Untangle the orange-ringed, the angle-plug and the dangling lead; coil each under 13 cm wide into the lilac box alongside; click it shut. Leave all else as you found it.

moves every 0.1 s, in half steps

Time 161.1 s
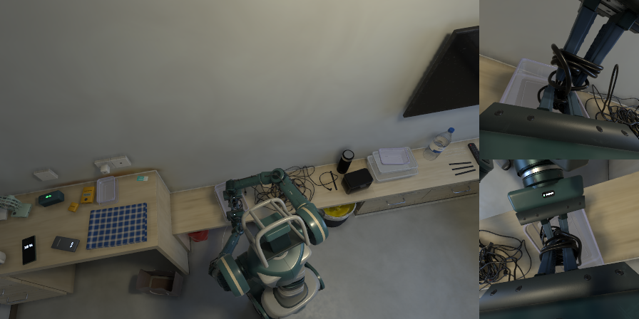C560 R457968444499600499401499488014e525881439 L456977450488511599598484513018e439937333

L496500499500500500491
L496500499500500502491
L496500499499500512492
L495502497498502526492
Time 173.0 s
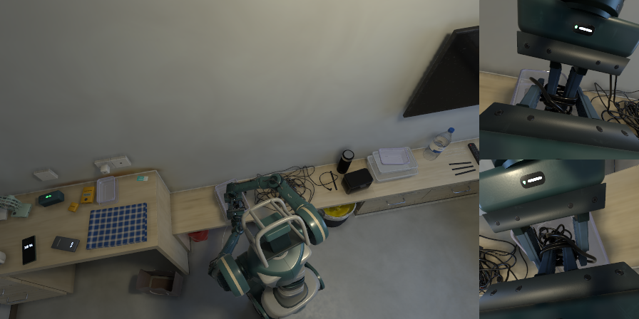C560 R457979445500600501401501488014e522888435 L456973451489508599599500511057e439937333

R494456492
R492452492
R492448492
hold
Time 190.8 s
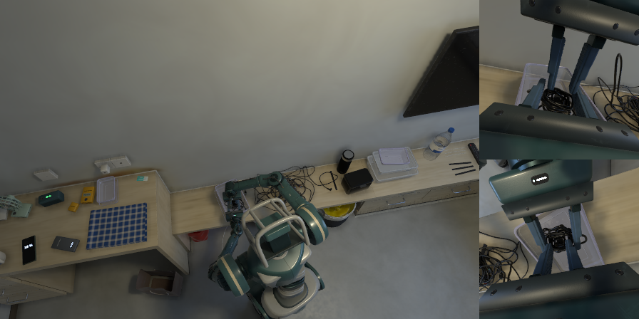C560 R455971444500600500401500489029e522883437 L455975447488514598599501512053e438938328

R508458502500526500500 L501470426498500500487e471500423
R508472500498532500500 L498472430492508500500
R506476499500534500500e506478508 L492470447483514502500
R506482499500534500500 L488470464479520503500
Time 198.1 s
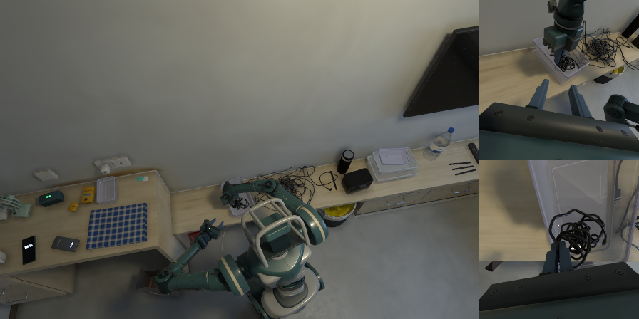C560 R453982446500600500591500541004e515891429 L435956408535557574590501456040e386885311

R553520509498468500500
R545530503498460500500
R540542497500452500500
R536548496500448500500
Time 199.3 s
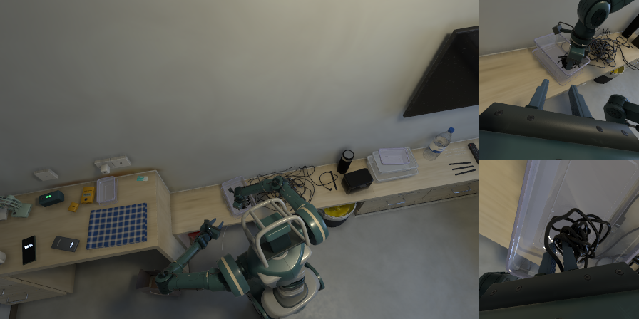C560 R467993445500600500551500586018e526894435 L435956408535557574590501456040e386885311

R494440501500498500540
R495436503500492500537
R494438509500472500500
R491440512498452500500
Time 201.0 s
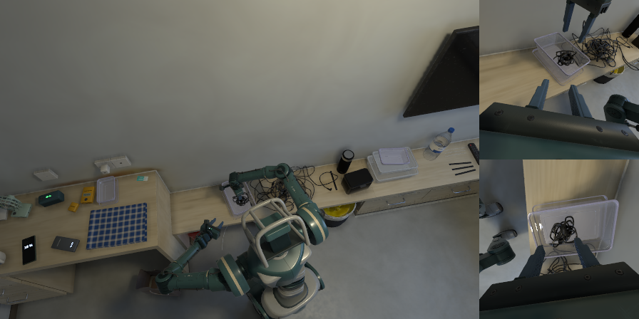C560 R463960452500600499447501585054e530874442 L435956408535557574590501456040e386885311

R496516499500394500500
R496518499500392500500e497514495
R498516500500392502500e497508497
R498516500500392502500e499510498
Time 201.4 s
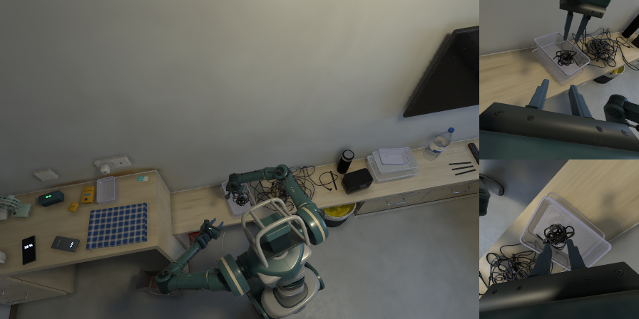C560 R462963452500600500403500524030e529876441 L435956408535557574590501456040e386885311

R498518500500390500500e497514495
R496518499500390500500e495516495
R496516499500390500500e495512495
R496516499500390500500e495512495
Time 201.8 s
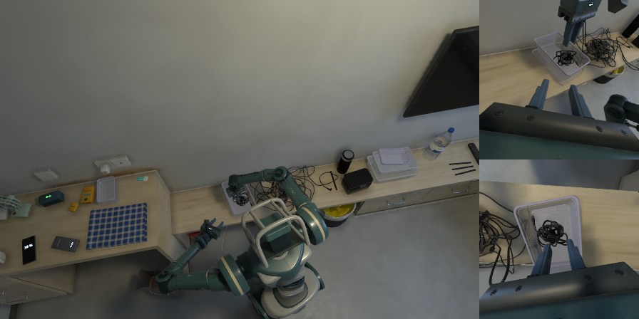C560 R461967451500600500415500448030e528879441 L435956408535557574590501456040e386885311

R497516497498390500500e493512494
R498518500498400500500e493514494
R500530500500436502500
R500540500500474502500
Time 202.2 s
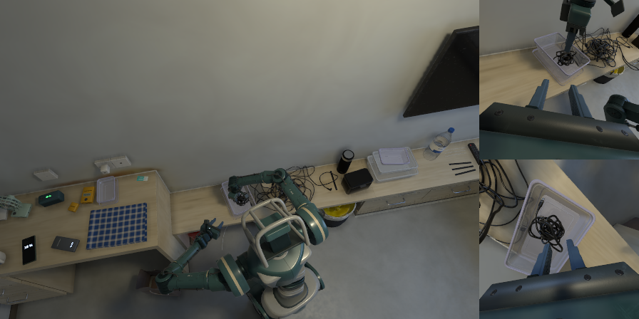C560 R461972451500600500457500410030e527882439 L435956408535557574590501456040e386885311

R500548500
R498542500500500500470
R500528500
hold
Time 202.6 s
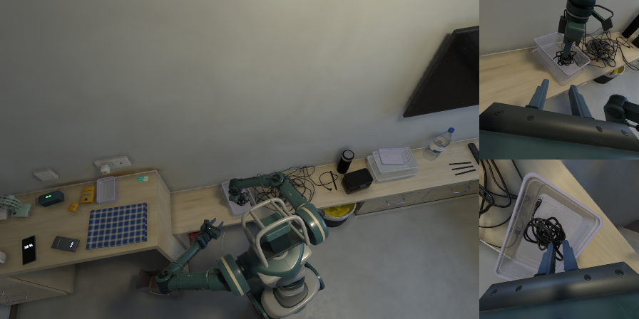C560 R461979451500600499457500410010e525888437 L435956408535557574590501456040e386885311

hold
hold
hold
hold
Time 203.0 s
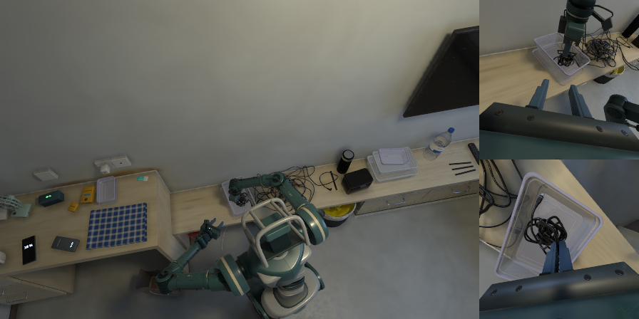C560 R461979451500600500457500410004e525888437 L435956408535557574590501456040e386885311

hold
R504508501500534500500
R508518502500570500500e499506498
R509524504500586498500
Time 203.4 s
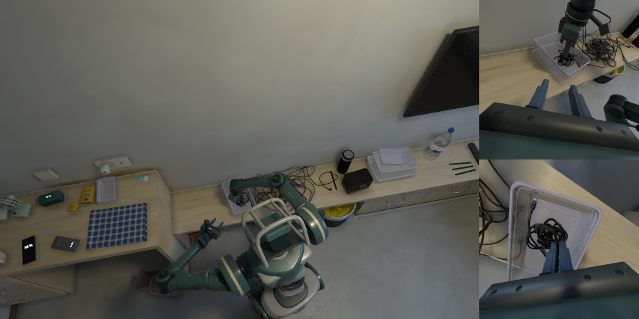C560 R462981452500600499431499427004e525889436 L435956408535557574590501456040e386885311

R509524504502588499500
R509524504502588500500
R509524504500588500500
R509524504500588500500e497510495
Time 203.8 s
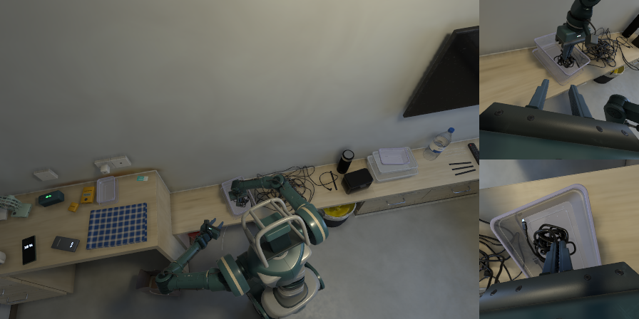C560 R464986453500600499402500482004e526892435 L435956408535557574590501456040e386885311

R509522504500586498500
R511522505500588498500
R512524503500590500500
R508520502500594500500
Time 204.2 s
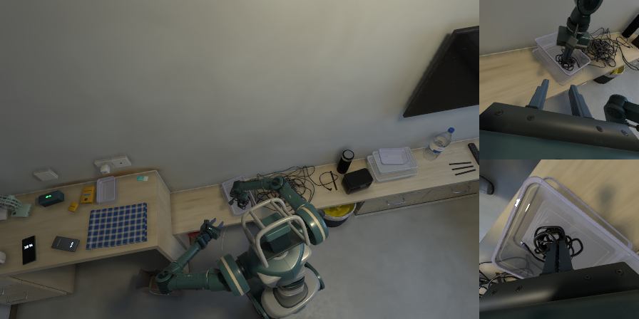C560 R465990454499600500410499543004e526895434 L435956408535557574590501456040e386885311

R504514499500602498500e495504495
R503510497500606498500e495500497
R503508497500608500500e498502500
R503510497498608500500e501504496
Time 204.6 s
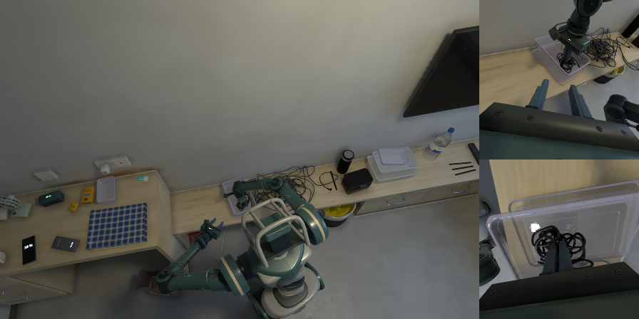C560 R465991454500600501456499590004e525895434 L435956408535557574590501456040e386885311

R502510499498608500500e497506495
R500510498500608500500e497506495
R503510497500608500500e499504498
R503510497500606498500e499504496
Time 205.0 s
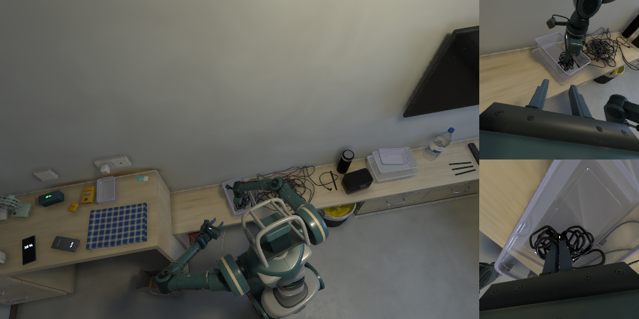C560 R465992454499600500539500592004e525895433 L435956408535557574590501456040e386885311

R502508499500600498500e497506497
R502508499500566500500e498506500
R502508499500528500500
hold
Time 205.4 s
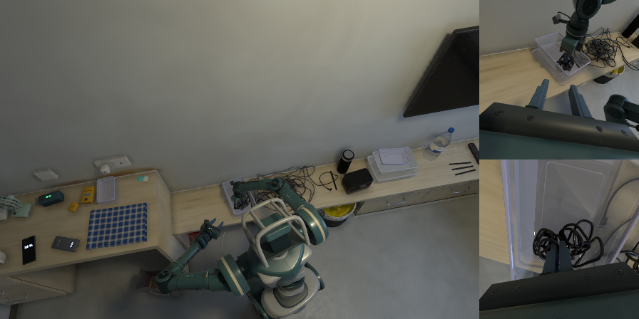C560 R465992454500600500571500570004e525895433 L435956408535557574590501456040e386885311

hold
R500506498498538500500
R500508498500576500500
R500508498500596500500
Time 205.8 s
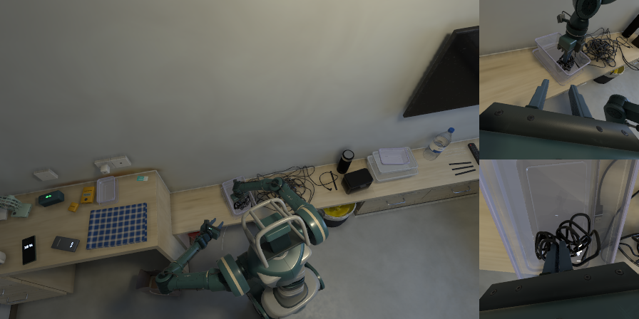C560 R466992454500600500590500543004e524896433 L435956408535557574590501456040e386885311

R500508498500598500500e497500497
R500508500500600500500e495498497
R499508498500598500500e495500497
R499508498500600500500
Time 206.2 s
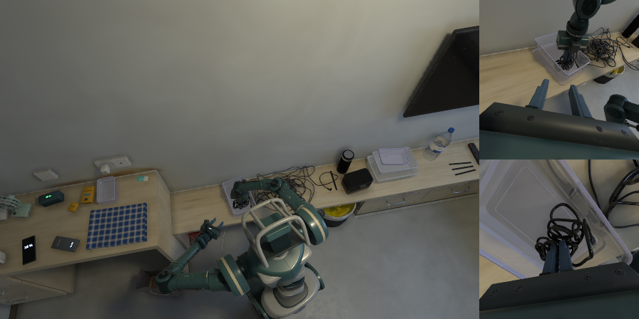C560 R466993454500600500597500474004e524895433 L435956408535557574590501456040e386885311

R499508498500598500500
R500508498500598498500
R499506496500598500500
R499506496500596500500e496498499
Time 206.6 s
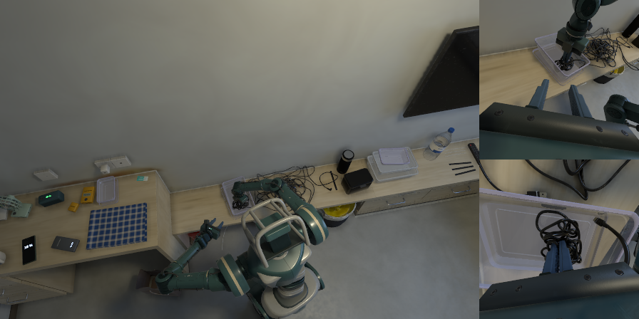C560 R466993454500600500557500418004e524896433 L435956408535557574590501456040e386885311

R500506498500590500500
R500504498500560500500
hold
R499504498500504500500
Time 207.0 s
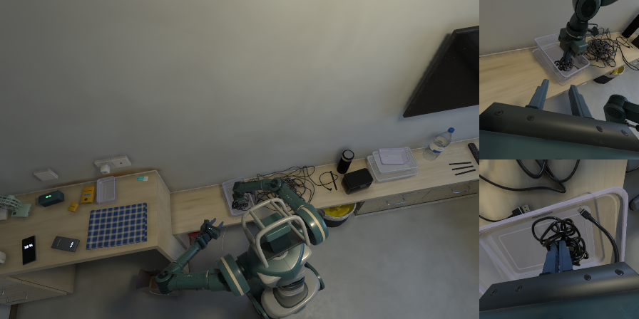C560 R466993454500600500525500403004e524896433 L435956408535557574590501456040e386885311

hold
hold
hold
R488504491 L491500496
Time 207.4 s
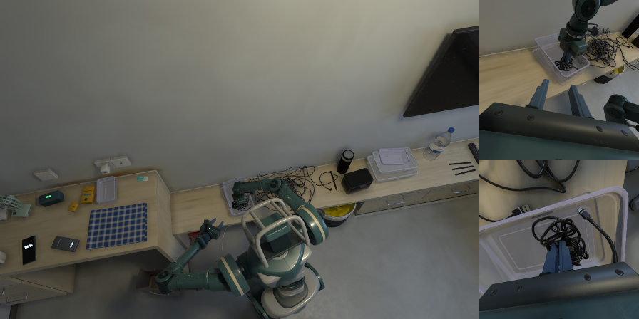C560 R466993454500600500525500403004e523896433 L435956408535557574590501456040e386885311

R477504486 L481500491
R469504484 L476500490
R467502484 L475500492
R467502484 L478500490
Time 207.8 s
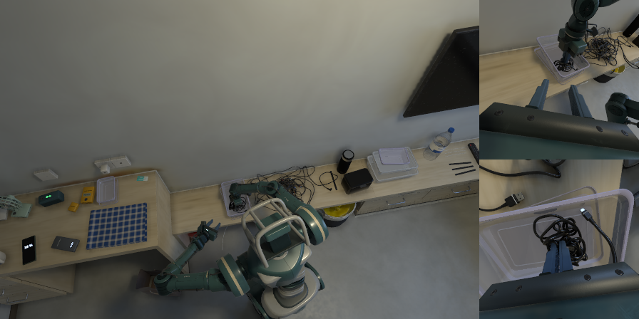C560 R460993451501600500525500403004e519897429 L430956406535557574590501456040e386883309

R467502484 L478500490
R467504484 L478502490
R469504484 L479500493
R480502489 L485500494
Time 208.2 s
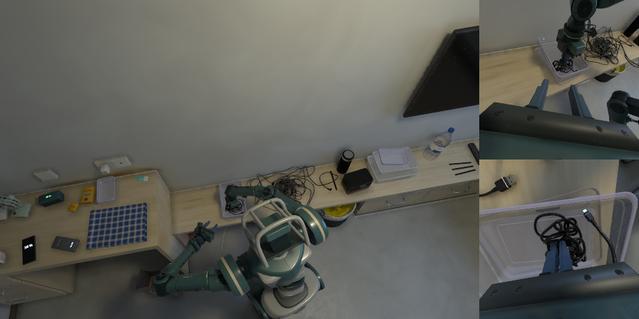C560 R454993449501600500525500403004e513900423 L426956405535557574590501456040e385880308

R491502494
hold
hold
hold
R500500500500500500500
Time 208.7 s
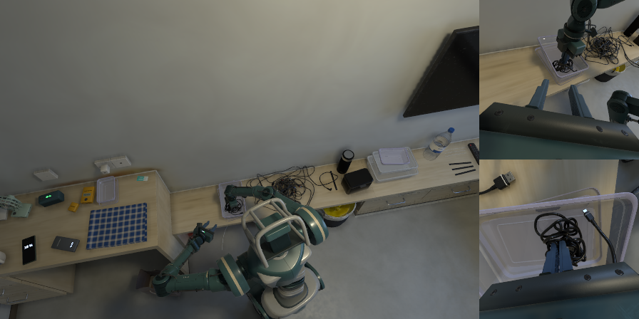C560 R454993448500600500525500403004e512900422 L425956404535557574590501456040e385879307

hold
hold
hold
R500500500500500500500
hold
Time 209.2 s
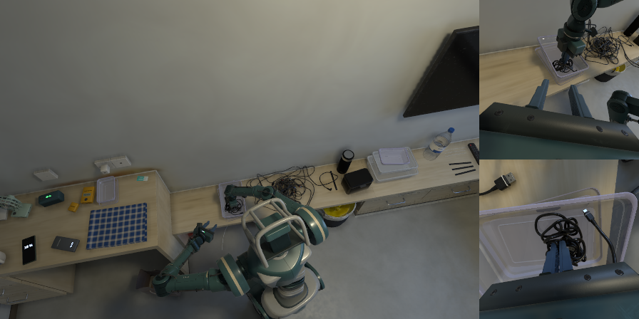C560 R454993449501600500524500403004e512900422 L425956404535557574590501456040e385879307

hold
hold
hold
R500502500500500500510
R500502500500500500508
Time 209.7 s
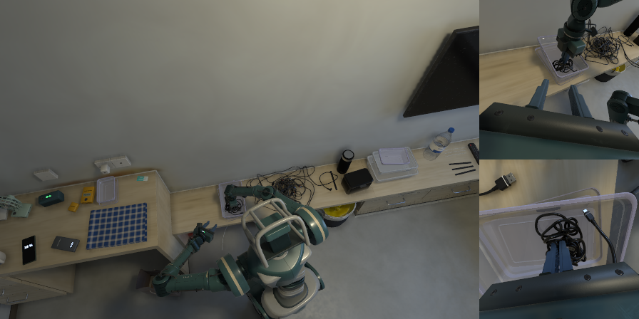C560 R454993449501600500524500403006e512899422 L425956404535557574590501456040e385879307

hold
hold
R499488498500498500500
R497464495
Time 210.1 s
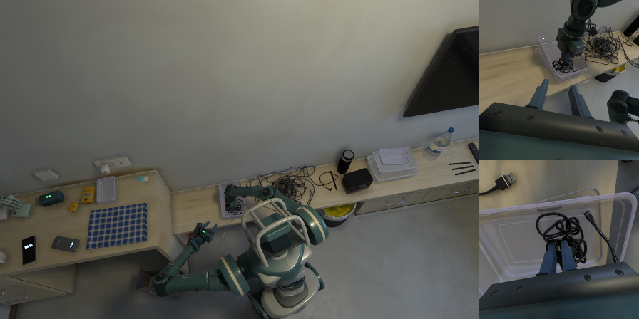C560 R454992449501600500525500403011e513899423 L425956404535557574590501456040e385879307

R499444498500496502529
R500440500498490501500
R503442503498472500500
R503448505500450500500
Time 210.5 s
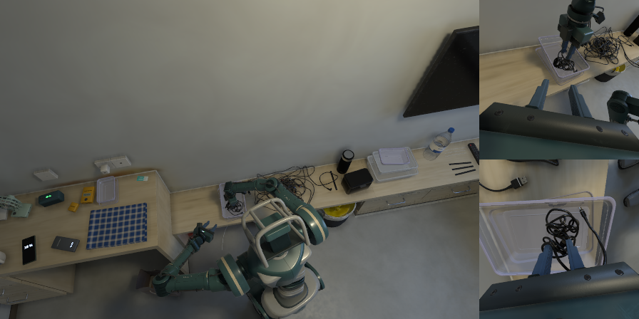C560 R453981448500600500534500406032e517890431 L425956404535557574590501456040e385879307

R504452509500434500500e513464522
R504454509500428500500e510466519
R504456509498426500500e511470515
R504456509498426500500
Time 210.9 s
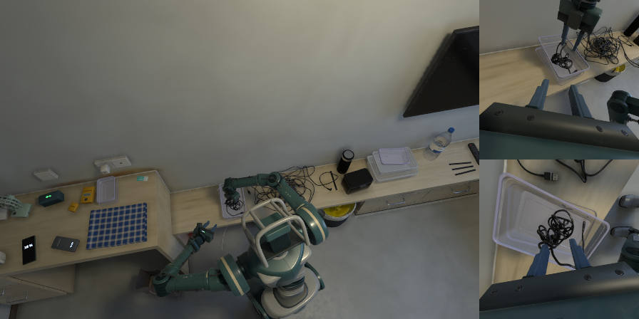C560 R454971450500600500575500434040e520883436 L425956404535557574590501456040e385879307

R504454509500426500500
R504456507500428500500
R502466507500444500500
R501484502498470500500
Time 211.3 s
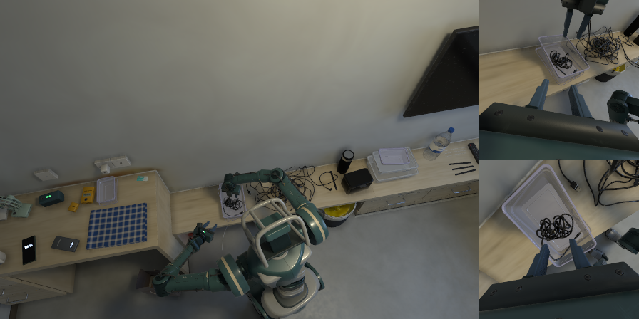C560 R455962452500600500597500477040e523878438 L425956404535557574590501456040e385879307

hold
R500500500500500500500
R500500500
hold
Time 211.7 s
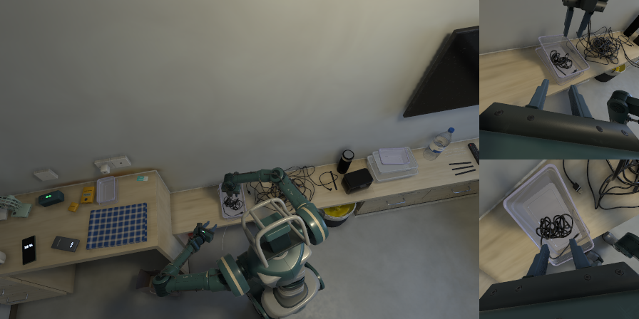C560 R455962452500600500598500481040e523878438 L425956404535557574590501456040e385879307

R506510493500516500479
R513530480500544500500e501504502
R520546470500566500500
R521550466500574500500
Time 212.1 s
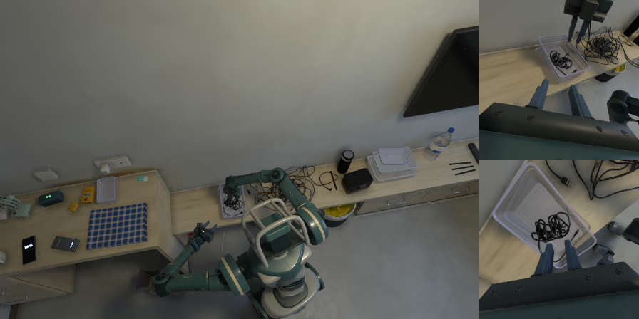C560 R457967448500600500590500456019e524879439 L425956404535557574590501456040e385879307

R523550466500576500500
R522550468500574498500
R522552468500574498500e501518496
R520552468500570500500
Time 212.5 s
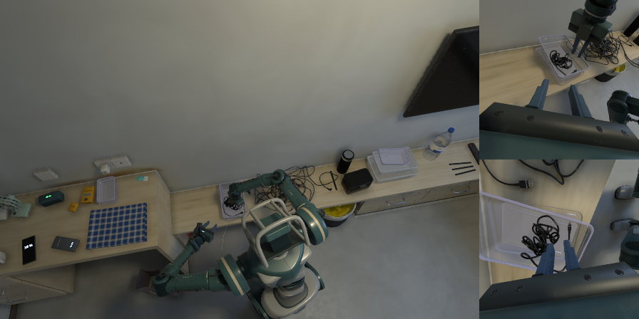C560 R462977441501600500555499416019e526884438 L425956404535557574590501456040e385879307

R516556475502554500500
R512560482500528500500
R510562486
R507558489
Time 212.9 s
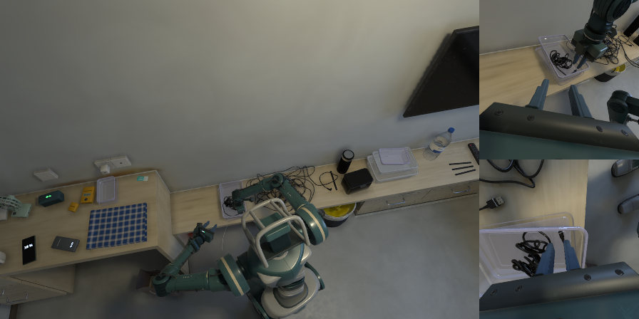C560 R465990437500600500532500405019e526891436 L425956404535557574590501456040e385879307

R506552493
R502546499
R500532500500500500481
hold
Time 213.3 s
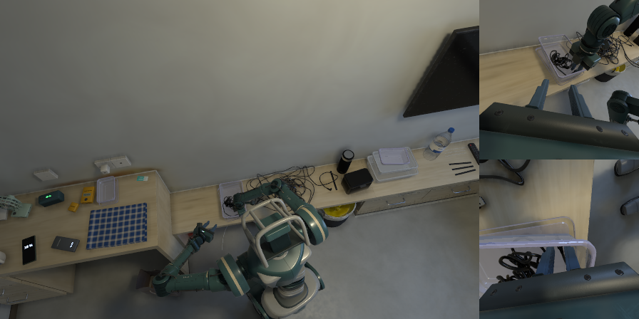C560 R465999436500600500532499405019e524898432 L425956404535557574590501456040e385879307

hold
hold
hold
hold
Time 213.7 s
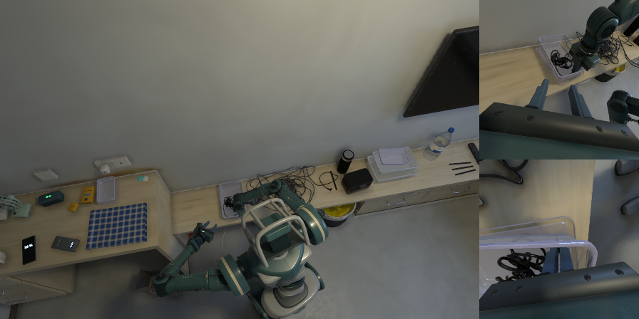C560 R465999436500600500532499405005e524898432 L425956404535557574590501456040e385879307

R498486510500462500500e497484505
R493470519500424502500e495476511
R490462526500406502500
R490466524500406500500
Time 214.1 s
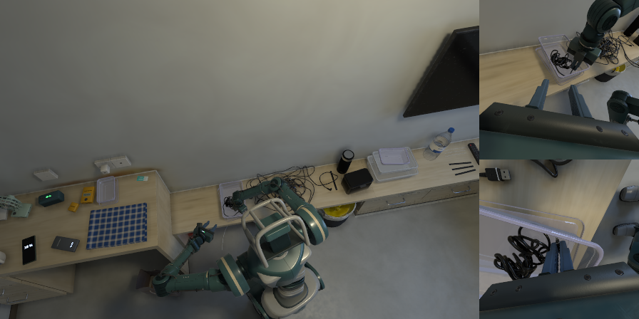C560 R464995440500600500569500427005e524895434 L425956404535557574590501456040e385879307

R490472524500406500500
R488476524500406500500
R488480526500404500500e492490498
R486482523500406500500e486492497
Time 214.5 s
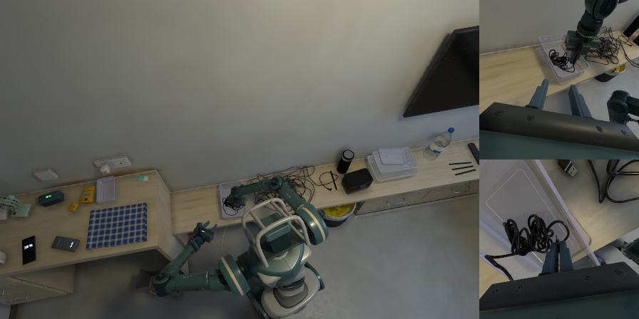C560 R462989445500600500599500486005e523893434 L425956404535557574590501456040e385879307

R484484523500406500500e491496494
R485488519498404500500e490500491
R486490517500404500500e488502491
R484492517500406502500e486502490
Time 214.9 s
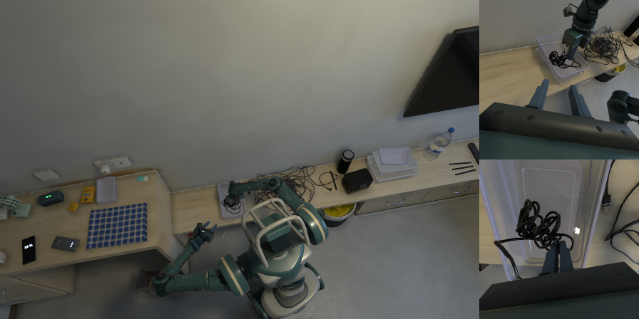C560 R459986449500600500586500551005e521893433 L425956404535557574590501456040e385879307

R485494513500406502500
R485498511500406500500
R483498510500404500500
R483498510500404500500
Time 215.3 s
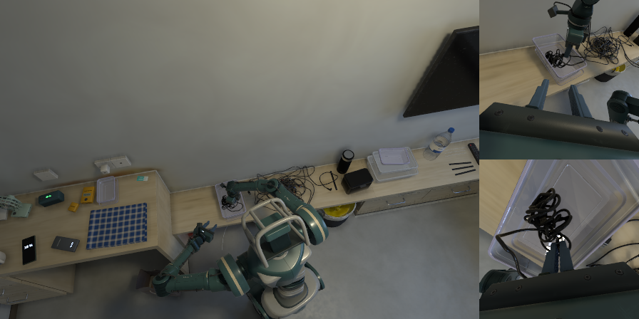C560 R456986452500600500535500594005e518894430 L425956404535557574590501456040e385879307

R483498510500404500500
R485498511500412500500
R489500503500444500500
R496500501500476500500
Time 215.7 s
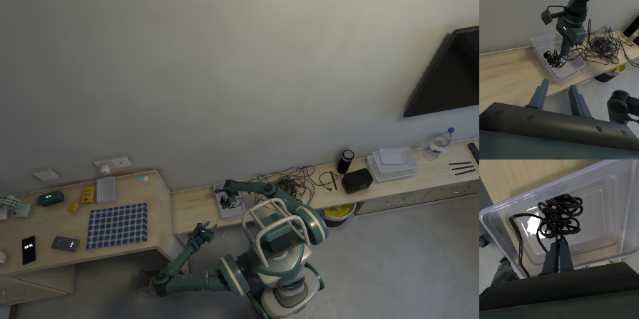C560 R453985453500600500478500598005e514896426 L425956404535557574590501456040e385879307

hold
hold
hold
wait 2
L500498500
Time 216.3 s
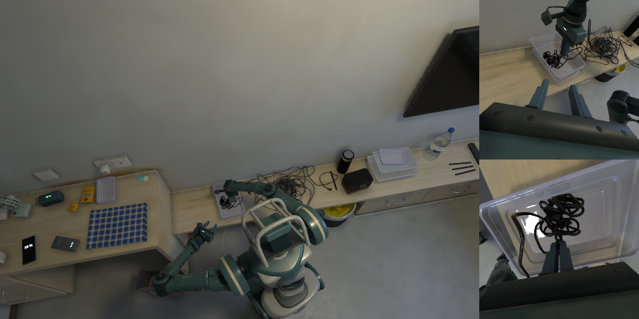C560 R453985453500600500476500597005e514896426 L425956404535557574590501456040e385879307

Re505496514
hold
Re513504522
R500496500e515508524 L500498502500502500500e495498503
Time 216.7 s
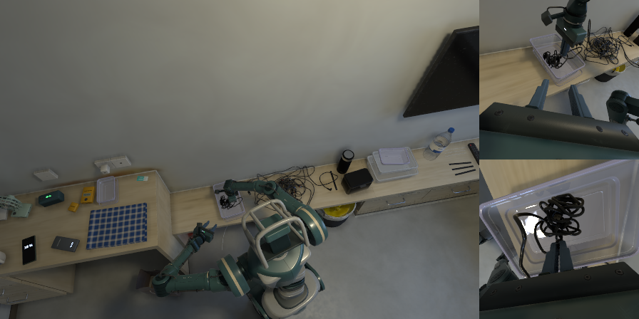C560 R453985453500600500476500597005e515896428 L425956404535557574590501456040e385880307

Re517512525 Le495500503
Re513510522 Le498498501
Re512512519 Le498500500
Re512514517 Le500500500
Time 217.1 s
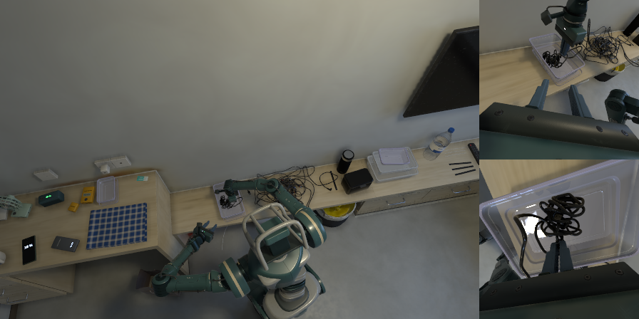C560 R453985453500600500476500597005e518899433 L425956404536558574590501456040e384880308

R500500500e511514515 Le500500500
Re509514513 Le502500500
Re508514510 L500500500e502500499
Re508512510 Le502500499
